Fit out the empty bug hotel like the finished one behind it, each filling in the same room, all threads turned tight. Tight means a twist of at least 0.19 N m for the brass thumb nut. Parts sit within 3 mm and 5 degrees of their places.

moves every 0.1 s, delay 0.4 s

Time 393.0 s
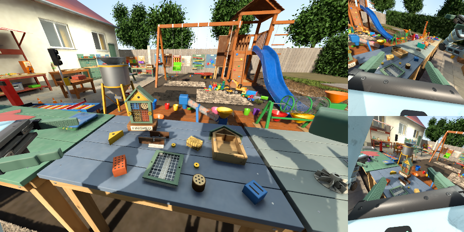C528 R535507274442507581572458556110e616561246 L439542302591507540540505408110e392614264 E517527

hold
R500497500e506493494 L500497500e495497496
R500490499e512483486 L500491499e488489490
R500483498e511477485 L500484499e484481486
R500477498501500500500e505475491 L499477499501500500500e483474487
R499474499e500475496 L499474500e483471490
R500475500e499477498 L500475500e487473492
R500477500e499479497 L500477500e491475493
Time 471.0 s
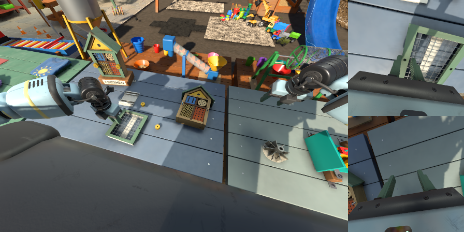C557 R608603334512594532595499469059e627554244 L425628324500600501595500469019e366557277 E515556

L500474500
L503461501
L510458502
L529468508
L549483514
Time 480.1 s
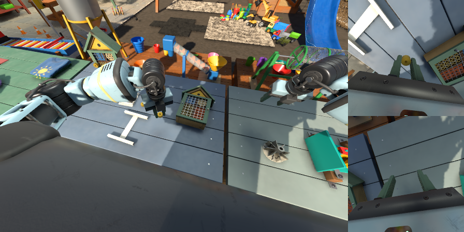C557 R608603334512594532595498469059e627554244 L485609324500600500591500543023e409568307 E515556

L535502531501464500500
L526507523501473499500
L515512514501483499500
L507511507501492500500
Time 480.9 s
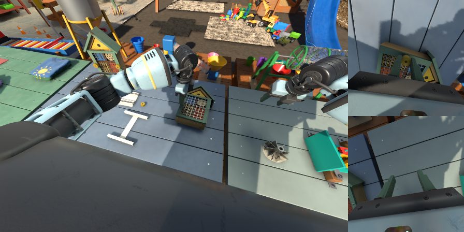C557 R608603334512594532595498469059e627554244 L509612346500600500523500597023e440567312 E515556

hold
L500501500
L501502500
L501502500
L500501500
hold
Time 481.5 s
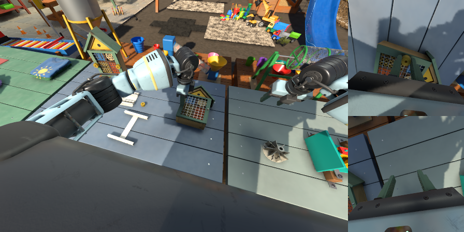C557 R608603334512594532595498469059e627554244 L510613347500600501520499598023e441567312 E515556

hold
hold
L500501500
L500502500
L500503500
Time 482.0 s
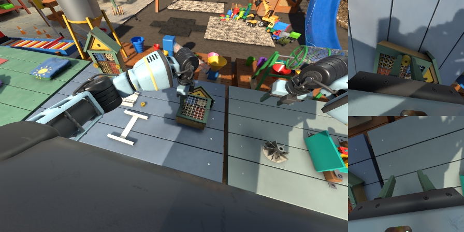C557 R608603334512594532595499469059e627554244 L510614347500600501520499598023e442568311 E515556

hold
L500502500
L500503500
L500503499
L500502500
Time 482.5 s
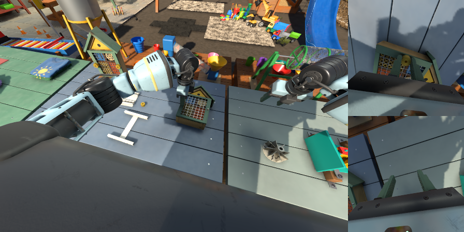C557 R608603334512594532595498469059e627554244 L510615347500600501520499598023e442568311 E515556

hold
hold
hold
L500503500500521500500
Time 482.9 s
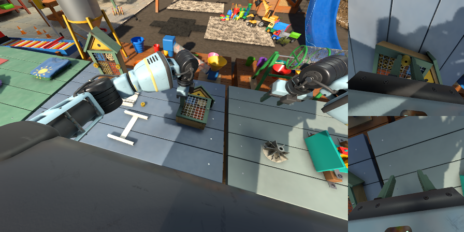C557 R608603335512594532595498469059e627554244 L510616347500600501520499598023e442568311 E515556

L500503500500542500500
L500503500500552500500
L500503500500553500500
L500503500500553500500
L500503500500553500500
L500503500500553500500
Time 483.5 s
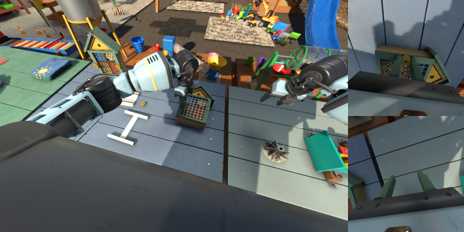C557 R608603335512594532595498469059e627554244 L510616347500600501548499588023e441567312 E515556

L500503500499553500500
L500503500499553500500
L500503500500553500500
L500503500500553500500
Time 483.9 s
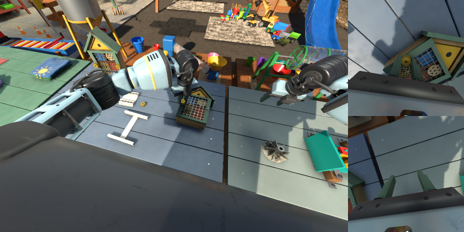C557 R608603335512594532595498469059e627554244 L510616347500600501596500529023e441564313 E515556

L500502500500553500500
L500502500500553499500
L500502500500553500500
L500502500500553500500
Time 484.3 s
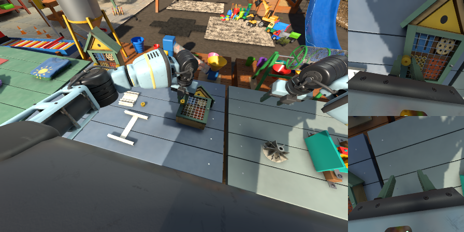C557 R608603335512594532595498469059e627554244 L510616347500600500589500454023e440562313 E515556

L500502500500553500500
L500502500500553500500
L500502500500553500500
L500502500500553500500
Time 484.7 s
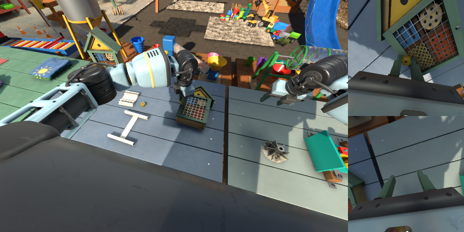C557 R608603334512594532595498469059e627554244 L510616347500600501531501405023e440560314 E515556

L500502500500553500500
L500502500500553500500
L500502500500554500500
L500502500500553500500
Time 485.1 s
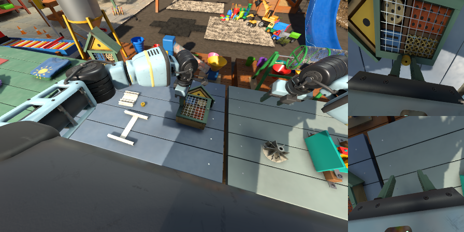C557 R608603335512594532595498469059e627554244 L510616347500600501456501410023e440558314 E515556

L500502500500553500500
L500502500500553500500
L500502500500553500500
L500502500500553500500
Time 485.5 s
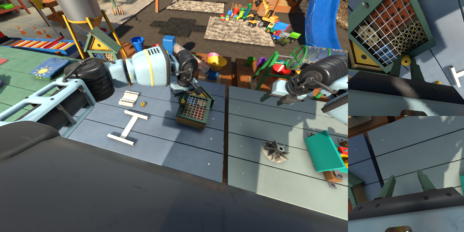C557 R608603335512594532595498469059e627554244 L510616347500600501405501467023e440556315 E515556

L500502500500550500500
L500502500500532500500
L500502500500512500500
hold
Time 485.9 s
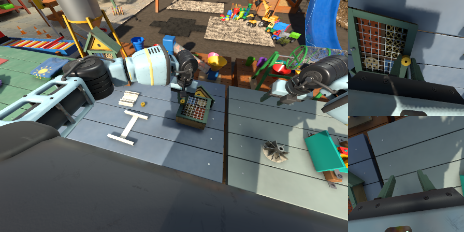C557 R608603334512594532595498469059e627554244 L510616347500600501409500542023e440555315 E515556

hold
L500502500500500500511
hold
hold
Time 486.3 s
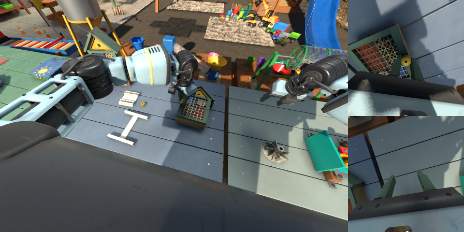C557 R608603334512594532595498469059e627554244 L510616347500600501439500579023e440554315 E515556

hold
L499500500500497500500
L499500500500478500500
L500500500500457500500
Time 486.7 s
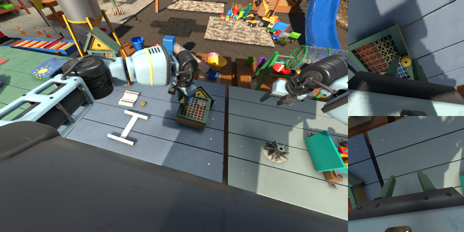C557 R608603334512594532595498469059e627554244 L510616347500600500439500579034e440554315 E515556

L500500500500448500500
L500500500500446500500
L500500500500446500500
L500500500500446500500
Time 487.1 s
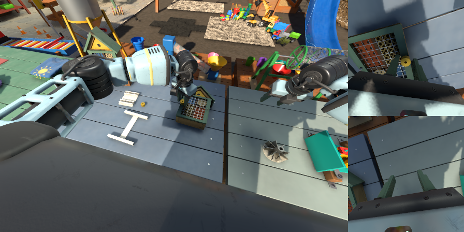C557 R608603334512594532595498469059e627554244 L510616347500600501423500564034e440555315 E515556

L500500500500445500500
L500500499500445500500
L500500499500445500500
L500500500500446500500
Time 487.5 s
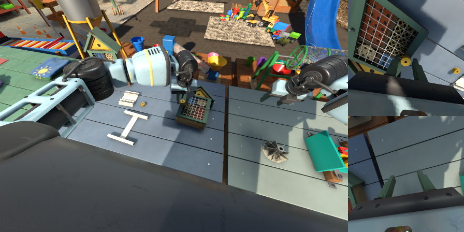C557 R608603334512594532595498469059e627554244 L510616347500600501401500490034e440556315 E515556

L500500501500446500500
L500501500500446500500
L501500500500445500500
L501500500500445500500
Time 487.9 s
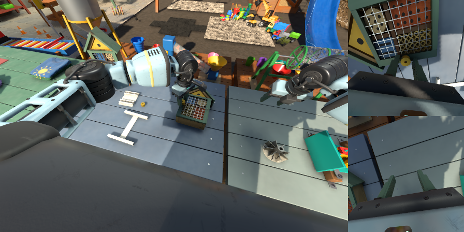C557 R608603334512594532595498469059e627554244 L510616346500600500431500428034e440557314 E515556

L500500500500446500500
L500500499500446500500
L500500500500446500500
L500500500500445500500
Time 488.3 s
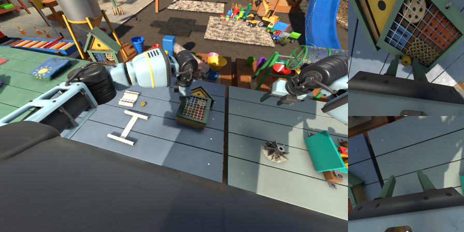C557 R608603334512594532595498469059e627554244 L510616347500600500514500401034e440559314 E515556

L500500500500445500500
L500500500500446500500
L500500500500446500500
L500500500500446500500
